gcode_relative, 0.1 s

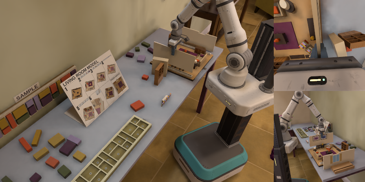R 207 -425 145, 0 0 -100, 87 49 0, 7. Base. Camera 1087 750 1102, -33 -66 -68, -90 44 1

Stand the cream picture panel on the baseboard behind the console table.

G91 G1 X0.3 Y0.1 Z-2.7 A0.0 B0.0 C0.0 S0.0
